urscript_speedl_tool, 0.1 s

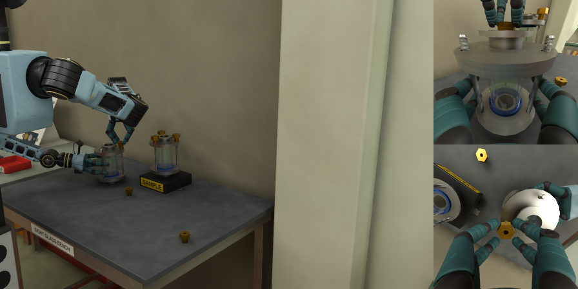R -391 440 1660, 0 100 0, -100 0 6, 21, tips 19 -18 131, 19 19 131, -19 19 131, -19 -19 131. L -456 543 1650, 97 17 16, 16 0 -99, 84, tips 19 49 131, 19 -51 132, -19 -51 132, -19 50 132. Base. Camera 617, 0 27 96, 100 0 0

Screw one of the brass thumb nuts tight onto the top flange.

speedl(in_tool([0.000, 0.000, 0.000, 0.01, 0.00, -2.09]), a=5) # right
rq_move(206) # right
set_thumb([0.000, 0.000, 0.000]) # right
set_index([0.000, 0.000, 0.000]) # right
set_middle([0.000, 0.000, 0.000]) # right
set_ring([0.000, 0.000, 0.000]) # right
speedl(in_tool([0.000, 0.000, 0.000, 0.00, 0.00, 0.00]), a=5) # left
rq_move(97) # left
set_thumb([0.000, 0.000, 0.000]) # left
set_index([0.000, 0.000, 0.000]) # left
set_middle([0.000, 0.000, 0.000]) # left
set_ring([0.000, 0.000, 0.000]) # left
set_base([0.000, 0.000, 0.00])
